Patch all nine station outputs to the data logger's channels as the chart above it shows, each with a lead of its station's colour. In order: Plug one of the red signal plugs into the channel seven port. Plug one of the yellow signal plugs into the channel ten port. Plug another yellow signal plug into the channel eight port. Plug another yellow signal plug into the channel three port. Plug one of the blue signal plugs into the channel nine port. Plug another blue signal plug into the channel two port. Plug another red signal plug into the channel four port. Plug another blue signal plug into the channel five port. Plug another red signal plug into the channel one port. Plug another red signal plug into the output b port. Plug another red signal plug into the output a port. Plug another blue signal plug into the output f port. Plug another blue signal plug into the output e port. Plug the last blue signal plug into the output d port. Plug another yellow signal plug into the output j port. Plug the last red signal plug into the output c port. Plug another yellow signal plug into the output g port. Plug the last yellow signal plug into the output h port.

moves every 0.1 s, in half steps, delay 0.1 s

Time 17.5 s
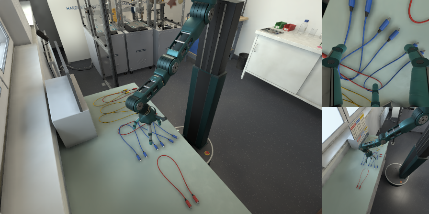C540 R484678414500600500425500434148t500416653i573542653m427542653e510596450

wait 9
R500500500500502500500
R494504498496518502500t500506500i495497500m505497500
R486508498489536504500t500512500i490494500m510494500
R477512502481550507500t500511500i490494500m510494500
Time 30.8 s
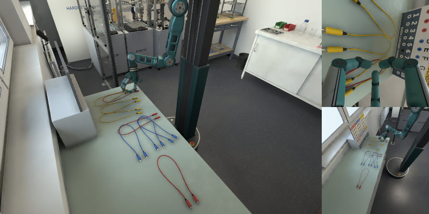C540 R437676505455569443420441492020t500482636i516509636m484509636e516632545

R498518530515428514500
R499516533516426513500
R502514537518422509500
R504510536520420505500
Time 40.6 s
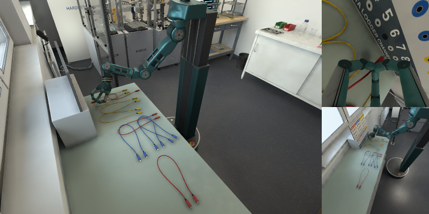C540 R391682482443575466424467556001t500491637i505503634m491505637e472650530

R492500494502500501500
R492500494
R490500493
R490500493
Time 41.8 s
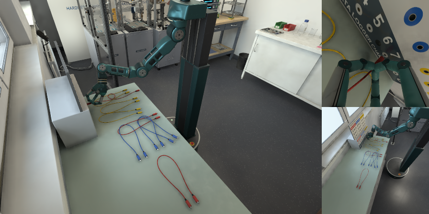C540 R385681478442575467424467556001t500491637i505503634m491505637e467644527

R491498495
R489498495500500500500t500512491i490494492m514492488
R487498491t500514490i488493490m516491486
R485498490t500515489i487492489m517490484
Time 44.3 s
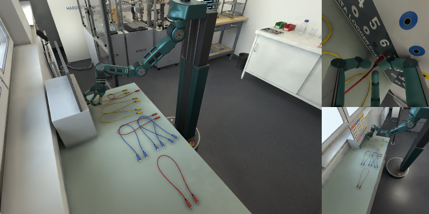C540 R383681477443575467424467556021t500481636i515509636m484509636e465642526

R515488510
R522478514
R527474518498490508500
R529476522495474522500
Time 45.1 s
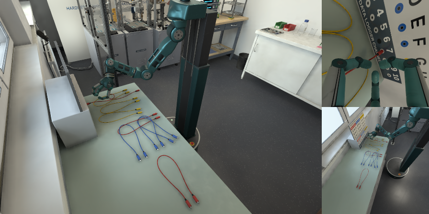C540 R395673486438559448422448535020t500482636i516509636m484509636e477655535

R507492539512440547500
R494494535516440544500
R486496531520438539500
R483496529522438536500
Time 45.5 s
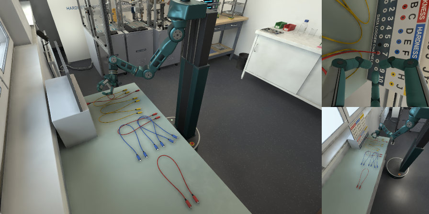C540 R398670494449543426439421496020t500482636i516509636m484509636e477656542

R485498530524436532500
R491500531527432527500
R498504535531430523500
R506508537536428518500
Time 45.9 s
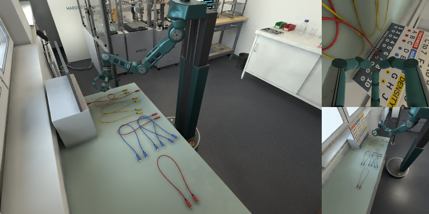C540 R396670501479548415472414458020t500482636i516509636m484509636e466647544

R516512539540426514500
R525514540542426510500
R532514539545426505500
R537514537547428501500
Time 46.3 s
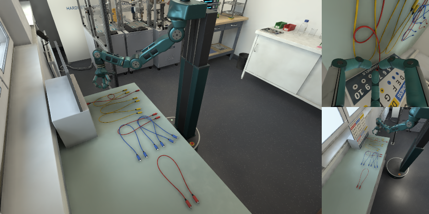C540 R400674511517571431513429431020t500482636i516509636m484509636e456636542

R543516535547428499500
R548516533549430496500
R556520531549432491500
R562526527546436490500
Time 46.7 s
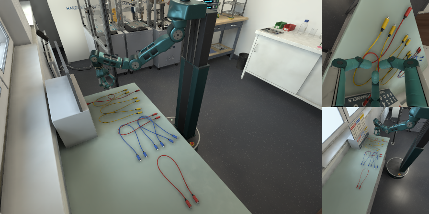C540 R410677520544587477552455428020t500482636i516509636m484509636e457634533

R564532524539446489500
R559534521530460489500
R546530516520474492500
R530522511511486496500
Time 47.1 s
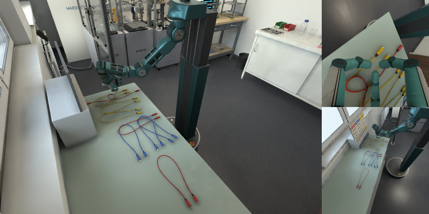C540 R423683527551583523576469443020t500482636i516509636m484509636e468645526

R515512505505496498500
hold
R500500500500500500500
hold
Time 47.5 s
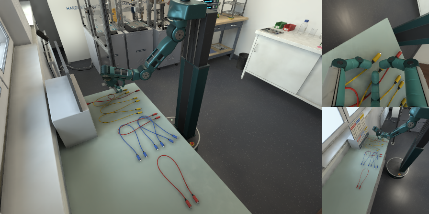C540 R427686529551581530579470446020t500482636i516509636m484509636e472649525

hold
R512514508500502500500t500498500i502501500m499501500
R522528514
R524530514500502500500
R517524511
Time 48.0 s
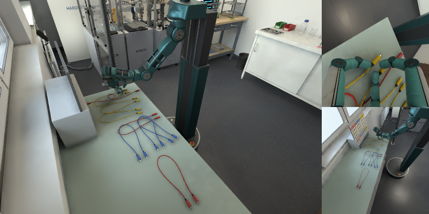C540 R430689530551581530578471445023t500480636i517510636m483510636e475651527

R510514507500502500500
R505508503
R498508499m500500501
R496510495t500503500i498499500m501499501
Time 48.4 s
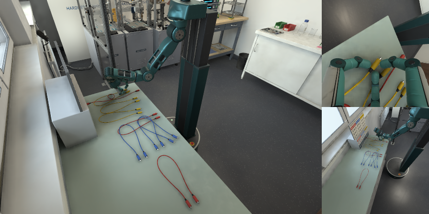C540 R432692532551581528578471445024t500480636i518510636m483510635e477653528

R496512495t500505500i496498500m503498501
R496516498m503498501
Rt500504501i496498500m503498501
R500512500t500503501i496498500m503499501
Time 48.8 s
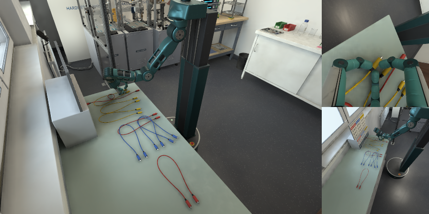C540 R431692531550582528578471445015t500485635i515509636m487508635e476652527

R500508500t500503501i496498500m503498501
R501502503t500504500i496498500
R501496503t500502499i497498498m502499499
R499492502t500504497i494497497m505497497
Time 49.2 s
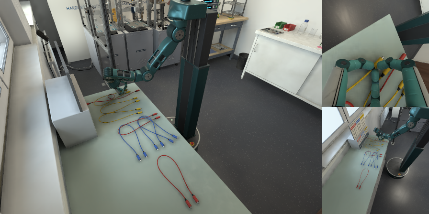C540 R431692531551581528578471445009t500488637i511507637m489506636e476652527

R498486499t500504497
R497482496i495497497m506497496
R496478496t500505497
R496478498i496498497m507496495
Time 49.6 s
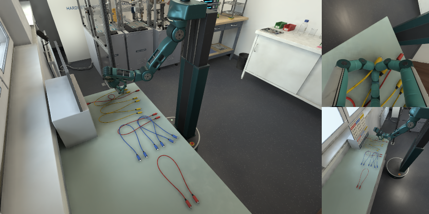C540 R430689531551581529578471444005t500489636i508504635m489506636e475652527

R498486499t500506497i496498498m507496495
Rt500506496m508495494
Rt500507496i495497497m509495494
Rt500508495m510494493
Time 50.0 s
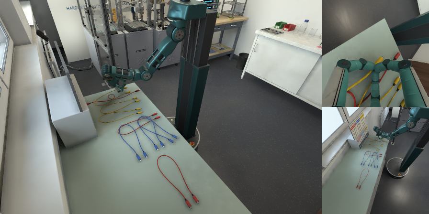C540 R430686531551581529578471444002t500490636i506503633m490506636e474651527

R496496500499502502500i494496496m511494492
R473480500495508509500
R448464501489520517500t500510493i492495494m512493490
R425460502473540522500
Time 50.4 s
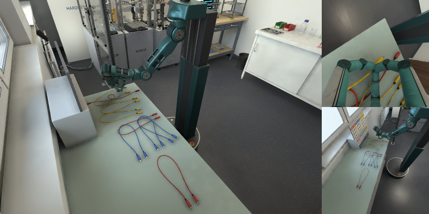C540 R427685530550583526577472443002t500490637i505503633m490506637e472649527

R411466502458558526500i491495493m513492489
R415474499452568523500t500511492
R429482493449572517500t500512491i490494492m515491487
R440488485449576512500
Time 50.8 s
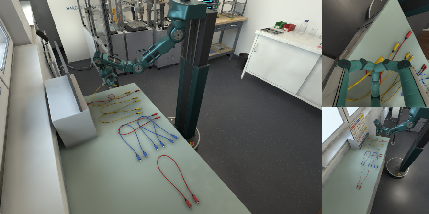C540 R410678529537592485555465424001t500490637i505503633m491505637e460639535

R446490482449576508500t500513491i489493491m516491486
R453490478450576501500t500513490i488493490m517490485
R458490476453578496500t500514490
R463490477454580490500
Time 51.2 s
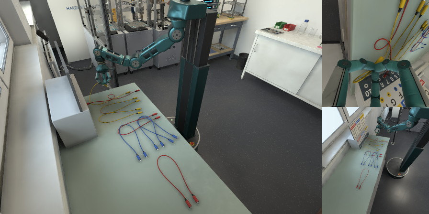C540 R396675524509578438512437423001t500490637i505503633m491505637e457637546

R465488476455578486500
R471486478457578483500
R476486481456578476500
R480488481457574469500
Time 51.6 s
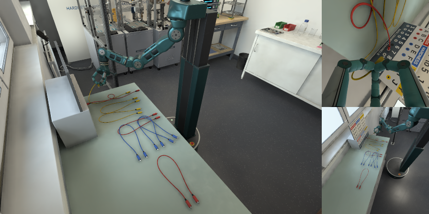C540 R387671518471554421466417455001t500490637i505503633m491505637e462642551

R485492481460572464500t500514489i487493489m518490484
R485502477462570456500
R483514471467566450500
R475528465478562446500
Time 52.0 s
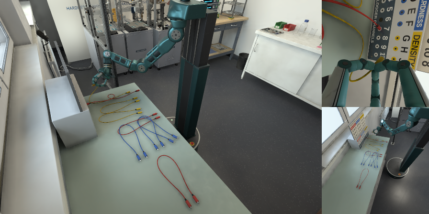C540 R383669514442544432433426509001t500490637i505503634m491505637e468649550

R466540460488556444500
R462540465498546452500
R465536471507536461500
R476524481509524473500
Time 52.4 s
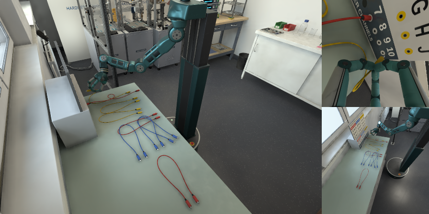C540 R376677506438562453422458547000t500490637i505503634m491505637e463644544

R488512489510516485500
R496504496505508494500t500513491i489494491m516491486
Rt500511492i491495493m513492489
hold
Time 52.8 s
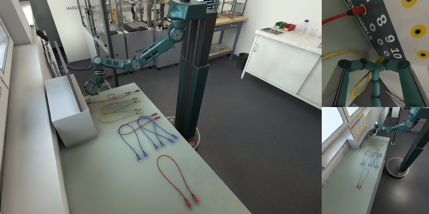C540 R372681504442573465424466555000t500490637i505503634m491505637e458638540

hold
hold
R500500500
R496500498502502496500
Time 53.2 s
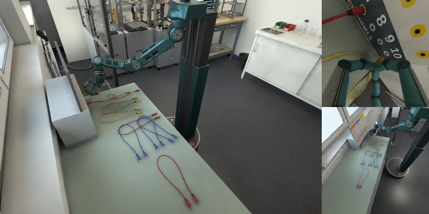C540 R372681504441573465424466555001t500490637i505503634m491505637e458638540

R491498495505504491500
R489498495505504489500
R489498495
R491500495503502499500
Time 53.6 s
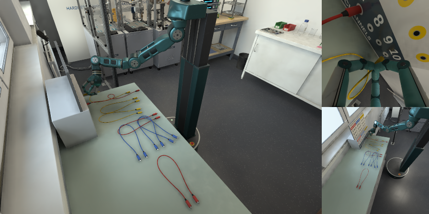C540 R371681503445577468423469556001t500490637i505503634m491505638e455633539

R491500495
R492498494500500500500
R492498494
R490498493t500512491i490494492m515491487
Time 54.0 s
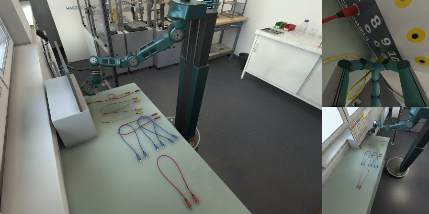C540 R369681502445578469424469556001t500490637i505503634m491505638e453630538

R487498491t500513490i488493490m516491485
R485498490t500515489i487492489m518490484
R484498487
R482496486
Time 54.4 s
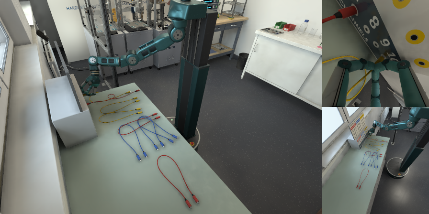C540 R368681502446578469423469556001t500490637i505503634m491505637e451627537

R481498488
hold
R490496493
R494496495
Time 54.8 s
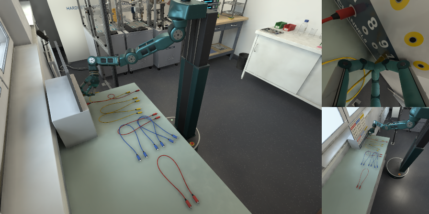C540 R368681501446578469423469556001t500490637i505503634m491505638e450624537

R497496496
R501498498
R502498501
hold
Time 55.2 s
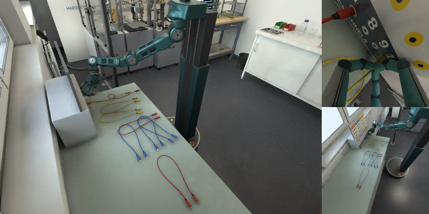C540 R368681501445578469424468556000t500490638i505503634m491505638e451627537

R500498500t500513490i489494491m516491486
Rt500511492i491495493m514492488
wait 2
R504498502m513492489
R505498503t500505494i497498496m507496492
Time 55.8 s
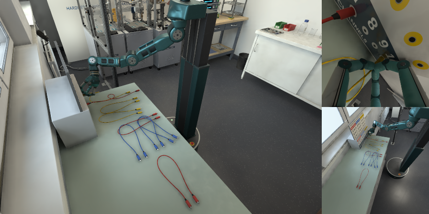C540 R368681501445577469424468556001t500490638i505503634m491505638e451627537

Rt500496498i506503501m499501497
Rt500492499i511506502m494504498
Rt500491500m493504499
hold
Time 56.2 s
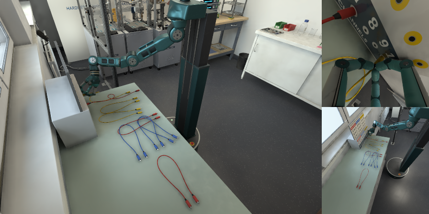C540 R368681502445577469424468556011t500485636i511506635m488507635e452628537

Rt500498500m497502501
R504502502
R511498505
R515488510
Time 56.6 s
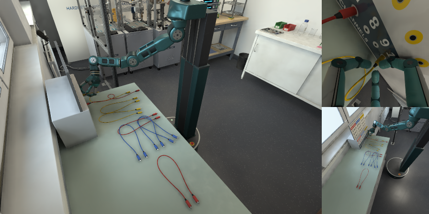C540 R369681502445578469424468556020t500481637i515509636m484509636e453629537

R520478513
R518480509
hold
hold
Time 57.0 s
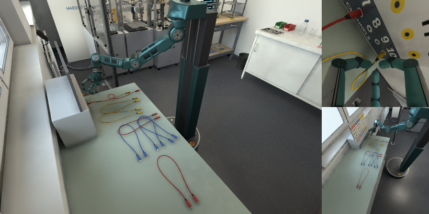C540 R373677504445577469424468556020t500481637i516509636m484509636e456635539

hold
hold
R500498500
R500488500e497486501
R500474500e498470499
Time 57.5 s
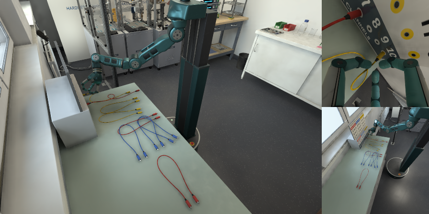C540 R372677504445577469424468556020t500481637i516509636m484509636e456635539

R500460500e498458499
R502450501e498454499
R502442501e497452501
R500448500e498454499
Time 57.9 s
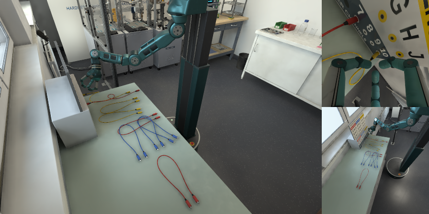C540 R372669504445578469424468556020t500481637i516509636m484509636e456627539

R500456500e498454499
R500456500e498454499
R500456500e498454499
R500462500e500456500
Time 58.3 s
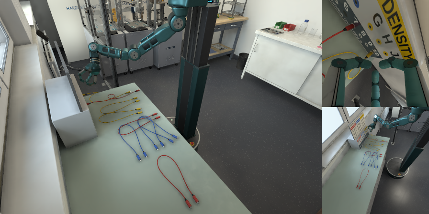C540 R372658504445578469424468556020t500481637i516509636m484509636e456616539

R500476500e500464500
Re500484500
hold
hold
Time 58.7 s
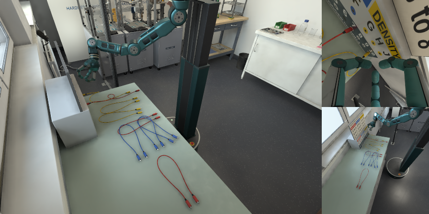C540 R372652504445577469424468556020t500481637i516509636m484509636e456609539

hold
hold
R516518508502482501500
R535540515502462501500
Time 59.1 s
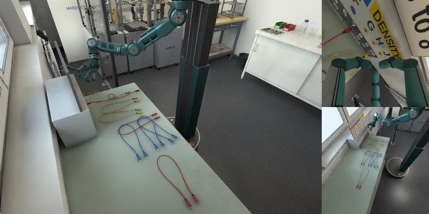C540 R372652504445577469424468556020t500481637i516509636m484509636e456610539

R551556519501446503500
R560562519502434505500
R562556516503428508500
R563544508502424510500
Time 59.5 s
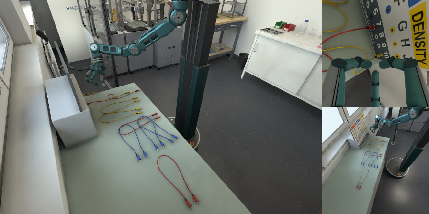C540 R383664507458577451409465523020t500481636i516509636m484509636e457611543

R563532500504420511500
R564524494506418510500
R564520490507418508500
R564516490506418505500
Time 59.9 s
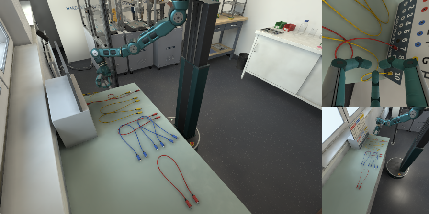C540 R398672508487576436415458468020t500481637i516509636m484509636e455609542

R564512490507418504500
R564510488507416504500
R564510488508416502500
R564510490507418499500
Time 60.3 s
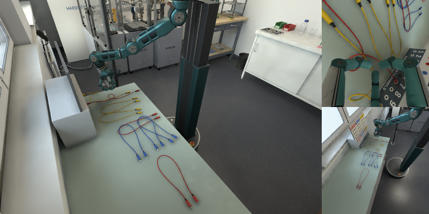C540 R413675506524579443453458422020t500481636i516509636m484509636e454606535

R560508488507418499500
R560510488507418499500
R561510486508418497500
R564512485508418497500
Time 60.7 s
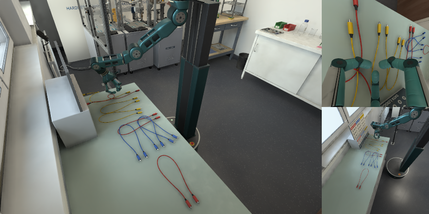C540 R427677504551581472508463407020t500481636i516509636m484509636e460611524

R564518488508422497500
R567522491508426497500
R562524498508438497500
R553526502505452498500
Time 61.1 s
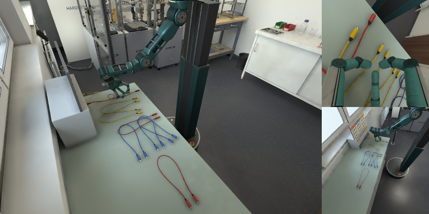C540 R441681503558581512559468426020t500481636i516509636m484509636e475623516

R538524506502468501500
R524518506501480503500
hold
R502502501
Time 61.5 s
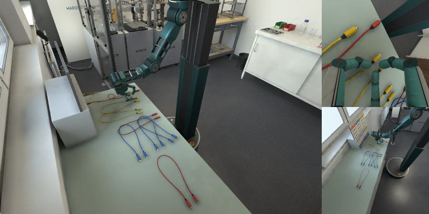C540 R450686504552580529578471444020t500481636i516509636m484509636e487631517

hold
hold
R509516505497498501500
R518532509497494501500
